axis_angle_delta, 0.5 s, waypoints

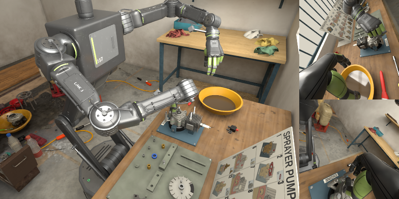R 408 37 916, -9 6 -99, -58 81 11, 8, tips 17 31 106, 18 63 108, 6 44 78, -10 40 66, -22 39 59. L 493 278 1029, 0 -1 -100, -49 87 -1, 77, tips 15 -1 124, 24 -92 125, 6 -93 125, -10 -41 66, -21 -39 60. Base. Camera 662 -599 1476, -40 69 -60, 87 49 -2

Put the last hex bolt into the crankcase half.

right position: 0.1 0.0 0.8; gripper: 0.7; thumb: 0.0 -0.1 0.0; index: 0.0 0.0 0.0; middle: 0.0 0.0 -0.3; ring: 0.0 0.0 0.0; little: 0.0 0.0 0.0
left position: 0.0 0.0 0.0; gripper: 7.7; thumb: 0.0 0.0 0.0; index: 0.0 -0.1 0.1; middle: 0.0 0.0 0.0; ring: 0.0 0.0 0.0; little: 0.0 0.0 0.0
base: 0.0 0.0 0.0
